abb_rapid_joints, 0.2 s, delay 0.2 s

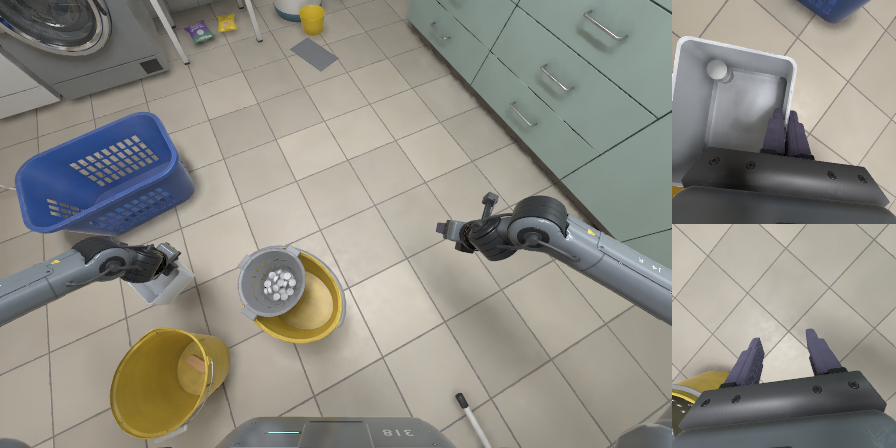R joints 56 68 -74 121 -68 -40 -35, 448 -329 448, 42 -8 -91, -20 -98 0, 60. L joints 83 78 -125 107 -41 -35 -15, 386 517 350, 27 30 -91, 80 -60 4, 8. Torso joints 68. Base. Head 0 69. Camera 216 0 1095, 36 0 -93, 0 -100 0
T_ROB_R: MoveAbsJ [56.0,67.8,-73.5,121.3,-68.0,-39.8,-35.4], vmax, fine, tool0;
T_ROB_R: g_MoveTo 59.9;
T_ROB_L: MoveAbsJ [83.0,77.7,-124.8,106.7,-41.5,-35.4,-15.1], vmax, fine, tool0;
T_ROB_L: g_MoveTo 7.6;
Set_torso [68.1];
Set_base [0.0,0.0,0.0];
Set_head [0.0,68.8];

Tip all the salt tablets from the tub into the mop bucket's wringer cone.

T_ROB_L: MoveAbsJ [65.7,67.0,-122.8,91.7,-25.3,-34.9,-20.3], vmax, fine, tool0;
T_ROB_L: g_MoveTo 0.2;
Set_head [0.1,68.8];
